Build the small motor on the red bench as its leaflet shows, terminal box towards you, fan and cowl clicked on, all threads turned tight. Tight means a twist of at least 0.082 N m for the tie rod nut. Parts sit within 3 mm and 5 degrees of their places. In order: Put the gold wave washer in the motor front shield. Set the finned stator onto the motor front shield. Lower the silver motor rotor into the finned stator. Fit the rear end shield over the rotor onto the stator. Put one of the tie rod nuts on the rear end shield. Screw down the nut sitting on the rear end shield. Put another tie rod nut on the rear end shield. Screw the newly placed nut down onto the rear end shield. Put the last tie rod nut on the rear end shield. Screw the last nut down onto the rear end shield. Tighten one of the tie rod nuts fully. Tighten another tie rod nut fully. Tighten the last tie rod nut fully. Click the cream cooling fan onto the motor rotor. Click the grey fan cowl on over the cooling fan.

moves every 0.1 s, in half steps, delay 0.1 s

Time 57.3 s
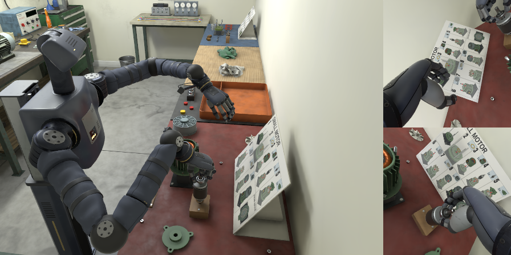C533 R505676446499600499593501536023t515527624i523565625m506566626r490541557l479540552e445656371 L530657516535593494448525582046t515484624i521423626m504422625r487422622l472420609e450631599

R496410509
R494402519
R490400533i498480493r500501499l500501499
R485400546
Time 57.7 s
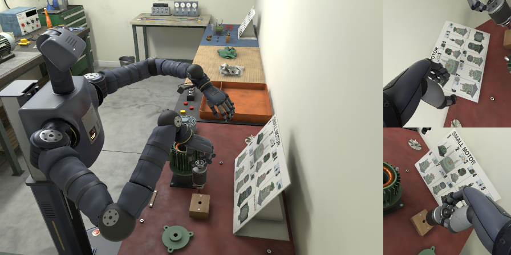C533 R505659449499600499593501536023t515527624i523565625m506566626r490541557l478541552e451649374 L530657516535593494448525582046t515484624i521423626m504422625r487422622l472420609e450631599

R483404556
R480414563e546438558
R479426569500498500500e537426550
R476446573e526422546
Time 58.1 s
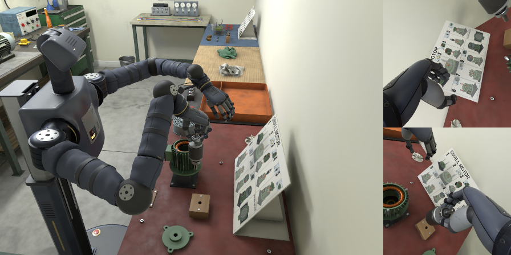C533 R501641461499600499593501536023t515527624i525565625m506566626r490542556l478542551e461637385 L530657516535593494448525582046t515484624i521423626m504422625r487422622l472420609e450631599

R476466575e520436543
R475482581e522456553
R473490589500500500500
R473496589
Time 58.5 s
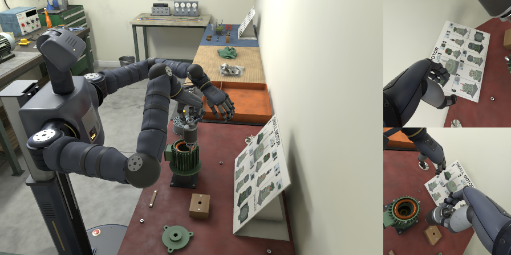C533 R496635478499600499593501537023t515527624i525565625m506566626r490542556l478542551e466624396 L529657516535593494448525582046t515484624i521423626m504422625r487422622l472420609e451631599

R475494581e515468560
R480492563e506458544
R484492542e504472533
R490494522e503488519
